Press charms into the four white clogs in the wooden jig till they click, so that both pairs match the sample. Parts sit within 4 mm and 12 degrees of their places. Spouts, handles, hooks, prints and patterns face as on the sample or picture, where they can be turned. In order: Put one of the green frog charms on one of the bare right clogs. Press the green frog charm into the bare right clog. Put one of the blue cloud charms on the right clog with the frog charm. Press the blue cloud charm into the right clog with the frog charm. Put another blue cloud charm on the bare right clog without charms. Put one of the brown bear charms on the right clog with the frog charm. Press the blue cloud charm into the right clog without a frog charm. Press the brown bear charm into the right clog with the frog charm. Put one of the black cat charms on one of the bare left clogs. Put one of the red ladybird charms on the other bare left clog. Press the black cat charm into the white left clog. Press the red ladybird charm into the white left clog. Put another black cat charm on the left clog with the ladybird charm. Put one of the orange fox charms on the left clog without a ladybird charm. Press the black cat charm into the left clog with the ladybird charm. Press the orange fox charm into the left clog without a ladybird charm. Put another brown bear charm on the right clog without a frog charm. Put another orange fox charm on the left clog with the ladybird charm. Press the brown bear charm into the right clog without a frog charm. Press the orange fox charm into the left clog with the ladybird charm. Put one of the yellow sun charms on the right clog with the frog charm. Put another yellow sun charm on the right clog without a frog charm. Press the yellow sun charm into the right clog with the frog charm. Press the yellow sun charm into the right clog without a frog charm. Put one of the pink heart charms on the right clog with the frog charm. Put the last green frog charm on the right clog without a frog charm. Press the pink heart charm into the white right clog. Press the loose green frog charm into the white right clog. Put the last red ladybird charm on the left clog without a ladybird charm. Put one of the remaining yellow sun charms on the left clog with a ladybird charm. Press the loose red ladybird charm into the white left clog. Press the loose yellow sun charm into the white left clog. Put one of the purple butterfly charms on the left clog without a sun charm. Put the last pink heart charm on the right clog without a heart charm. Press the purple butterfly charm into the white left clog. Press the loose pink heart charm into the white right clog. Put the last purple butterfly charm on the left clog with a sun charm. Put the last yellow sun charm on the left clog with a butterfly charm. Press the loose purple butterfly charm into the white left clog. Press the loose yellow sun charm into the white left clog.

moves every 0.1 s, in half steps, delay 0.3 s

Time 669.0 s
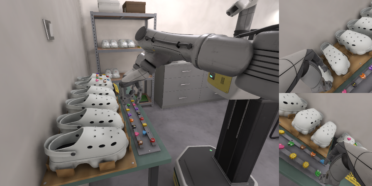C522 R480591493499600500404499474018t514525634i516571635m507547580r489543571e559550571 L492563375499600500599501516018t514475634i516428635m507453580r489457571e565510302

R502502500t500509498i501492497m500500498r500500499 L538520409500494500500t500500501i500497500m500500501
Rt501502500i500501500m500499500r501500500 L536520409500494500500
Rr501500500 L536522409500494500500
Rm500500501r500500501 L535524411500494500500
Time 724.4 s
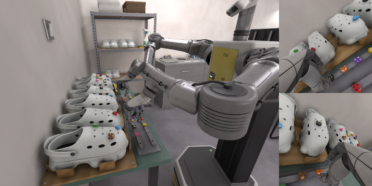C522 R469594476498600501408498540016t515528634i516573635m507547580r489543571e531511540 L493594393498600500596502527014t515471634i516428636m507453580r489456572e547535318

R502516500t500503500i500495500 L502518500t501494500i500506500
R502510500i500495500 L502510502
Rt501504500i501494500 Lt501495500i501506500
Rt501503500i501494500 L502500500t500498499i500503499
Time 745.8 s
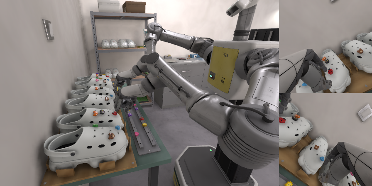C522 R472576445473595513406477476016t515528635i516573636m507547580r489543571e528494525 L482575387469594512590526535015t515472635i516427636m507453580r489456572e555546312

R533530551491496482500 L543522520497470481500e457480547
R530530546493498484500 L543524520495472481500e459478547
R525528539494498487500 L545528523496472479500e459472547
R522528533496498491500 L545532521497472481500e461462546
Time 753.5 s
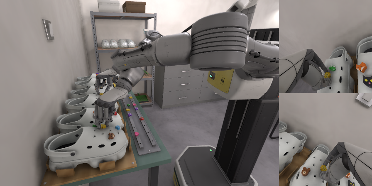C522 R445574434480596481405476478009t516533634i517567635m507548568r489547560e524505522 L466574358483596476555529578008t516466634i517432635m507451568r489454560e541503327

Rt501512497 Lt500488497
Rt501512497 Lt500488497
Rt500510498i501490498 Lt500490497i501510497
Rt500504499i500496499 Lt500496499i501504499
Rt500499500i500500499 Lt500501500i500499500
R502502500500500502500i500501500 L502498500498500502500
Rt500499500i500501500 Lt500501500i500499500
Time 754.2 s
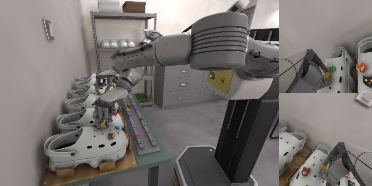C522 R445574434480596481405476478009t516533634i516567636m507548568r489547560e524505522 L466574358483596476555529578009t516467635i517432635m507451568r489454560e541503327

Rt500499500 L502498502500500500500
R502500502t499497500i500502500 Lt500502500i500498500
R502498502t499496500i500503500 L502496500t500503500i500497500
R502496502t499495500 L502492500
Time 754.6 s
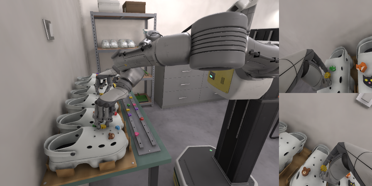C522 R445574434479596481406475478010t516532634i516569635m507548568r489547560e524506523 L466574358482595475555530578011t515468635i517430636m507451568r489454560e541503328

R505484505500500502500 L505482505498500502500t500502500i500499500m500501505r500502505
R507472507497500507500t500498500e504496511 L507472507495500507500i499500500m500502508r500503507
R493470507493502513500t500501500m500499505r500498505e502508511 L501470492492500511500m500503506r500502508
R471478503493502515500m499499506 L491476472490500510500m500500502r500501506
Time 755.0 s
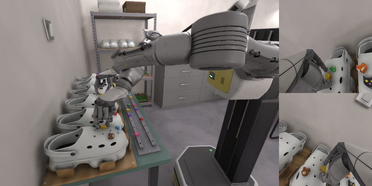C522 R445573434479596481406475478016t515528634i516572635m507548568r489547560e525505523 L466573358482595475555531578015t515471635i517427636m507451569r489454561e542502328

R471490501496502511500m499500506r500499506 L491486474493500507500m500500502r500500504
Rm500498504r500499506 Lm500500503
Rm500499504r500499505 Lm500500502
Rm500499504r500499504 Lm500500502r500500501
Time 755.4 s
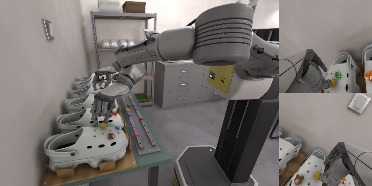C522 R440568435470593477408466481015t515529634i516573635m507547574r489545565e525507525 L464568354476592470552539576015t515471635i516427636m507453574r489457570e543500327

L502496500m500500502
hold
R502498500m500501502 Lm500500502
L500498500m500499502
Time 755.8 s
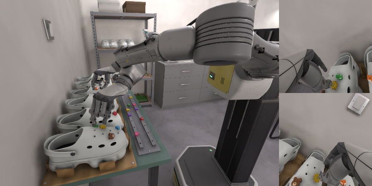C522 R440568435470593477408465481015t515529634i516573635m507546578r489544571e525508525 L464567354476592469552539576015t515471635i516427636m507454577r489457571e543500327

hold
Rm500501501 L502498500
hold
hold
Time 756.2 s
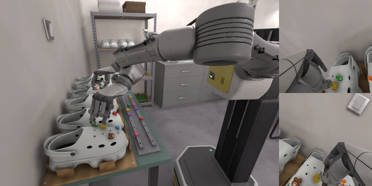C522 R440568435470593477408465481015t515529634i516573635m507547580r489544571e525508525 L464567354476592469552539576015t515471635i516427636m507453580r489457571e543500327

R500506500 L502506500
R500514498 L502516500
R501518496 L500518500
R500516498 L500518500
R500524498 L498524498t500501500
R497528495 L497530495
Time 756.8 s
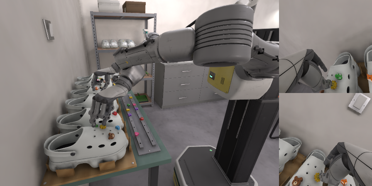C522 R440570434470593477408465481015t515529634i516573635m507547580r489544571e524510525 L464569354476592469552539576014t515471634i516427636m507453580r489457571e542501327

R495528495t499495502 Lt499505501
Lt499508502
Rt499492503 L491524492t498510502
Rt498491503 Lt498511503
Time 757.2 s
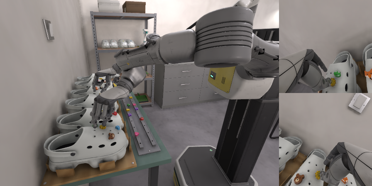C522 R441571435469592477408465481011t516533632i516573635m507547580r489544571e524511524 L465571354475592470552539576008t516465632i516427636m507453580r489457571e542502327

Rt498489503i500501500 Lt498512503
R495518495t498488502 L493518495t497514503
R498508498t498487502 L495512495t497515503
R504490503502498500500t498486502e503484505 L498500498t497516503
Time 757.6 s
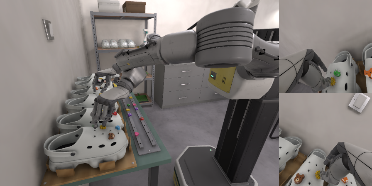C522 R441571435470592477408465481010t516534633i516573635m507547580r489544571e524511524 L465571354475592470552539576009t516465632i516427636m507453580r489457571e542502327

R511474508502494500500t498486502e509472516 L502486502t497515503
R526472515502488500500e513474527 L511478508498502500500t497514502
R543482520504480501500t501504499e516478534 L520474514500504500500
R547492521506474499500t502508499 L530480522502506498500t501495499
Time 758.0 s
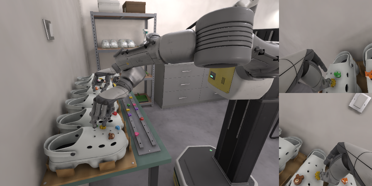C522 R441569435471593477408466479021t514524635i517574635m507547580r489544571e525507526 L464570354476592470553538576014t515471634i516427636m507453580r489457571e543501327

R543502518508470500500 L538494527503510496500t502491499
R537510517509468498500t501504499 L539508530503516493500t502490499
R534512517509466496500 L541514530504518491500
R532508514509466498500 L541516528506520489500
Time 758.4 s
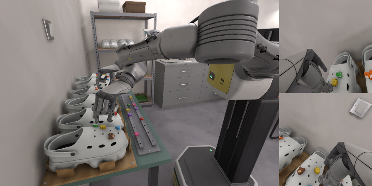C522 R451567439475594477414467461019t514526635i517574636m507547580r489544571e529503534 L470566359476593472557537573021t514477635i516427636m507453580r489457571e545498325

R530508514509468498500 L540516528506522489500
R530510512509468498500 L536518525506522489500
R526510511509468498500 L532520522508520489500
R526512511509468496500 L530520522508520489500
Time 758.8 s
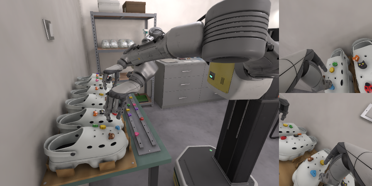C522 R457569442481596478425472441017t515528634i517574635m507547580r489544571e532498538 L477569364479595478569530566015t515472635i516427636m507453580r489457571e547498322

R526512511509468496500 L530520522506522489500
R527512509509468498500 L531522520506522489500
R527514509509468498500 L531526520506520489500
R524514511509468498500 L529528520508520489500
